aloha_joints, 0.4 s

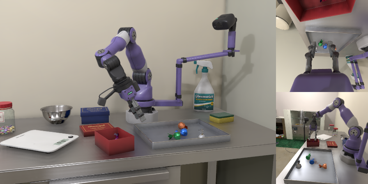R joints 25 35 86 -59 66 97, 315 -19 100, -13 44 -89, -93 -36 -4, 35. Camera 1256 -41 337, -99 2 -16, 2 100 0
[0.436, 0.614, 1.508, -1.034, 1.160, 1.696, 0.43]

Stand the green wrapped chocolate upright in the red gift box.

[0.416, 0.590, 1.761, -1.122, 0.895, 1.824, 0.43]
